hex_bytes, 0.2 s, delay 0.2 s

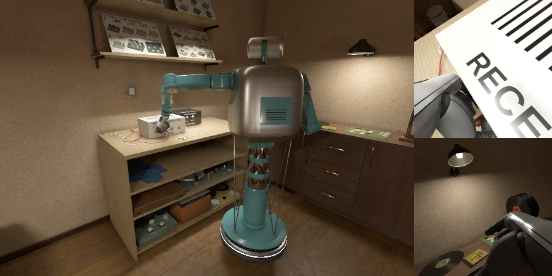R 780 239 1718, 32 39 86, 93 -30 -21, 72, tips 15 -12 123, 15 105 124, 6 44 74. L -313 406 1511, 25 84 48, 71 -50 50, 11, tips 17 -29 107, 17 -66 108, 6 -44 73. Base. Camera 1276, 0 29 96, 100 -1 0

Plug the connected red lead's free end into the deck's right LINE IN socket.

8008008008008008004138008008008008008008008008007DB86C6CD800800800DFA8008008008017F2801800800800800800800
